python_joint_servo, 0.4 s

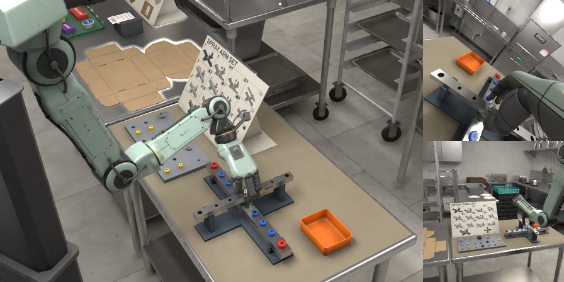R joints 23 10 94 -39 -106 87, 445 -295 107, 0 -1 -100, -52 -86 1, 43, tips 20 25 148, 30 87 150, 8 87 150, -13 49 78. Torso joints 829. Base. Camera -636 -864 1265, 66 42 -62, 50 -86 -4
arm.servo_j([0.408, 0.178, 1.636, -0.676, -1.847, 1.526])
arm.gripper.move(0.043)
arm.move_thumb(0.020, 0.025, 0.148)
arm.move_index(0.030, 0.087, 0.150)
arm.move_middle(0.008, 0.087, 0.150)
arm.move_ring(-0.013, 0.049, 0.078)
torso.move(0.829)
base.move(0.000, 0.000, 0.000)

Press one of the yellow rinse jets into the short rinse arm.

arm.gripper.move(0.069)
arm.move_thumb(0.019, -0.006, 0.149)
arm.move_index(0.023, 0.120, 0.150)
arm.move_middle(0.007, 0.053, 0.105)
arm.move_ring(-0.013, 0.049, 0.079)
